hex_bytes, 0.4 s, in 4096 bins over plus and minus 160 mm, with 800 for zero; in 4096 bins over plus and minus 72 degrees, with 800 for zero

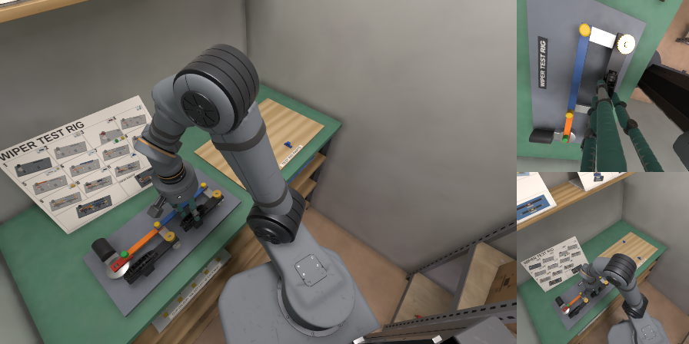R -207 641 336, 0 100 0, 94 0 34, 31. Camera 732, 0 79 61, 100 0 0

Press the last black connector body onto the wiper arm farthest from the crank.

7FD8038A2800800800FF1
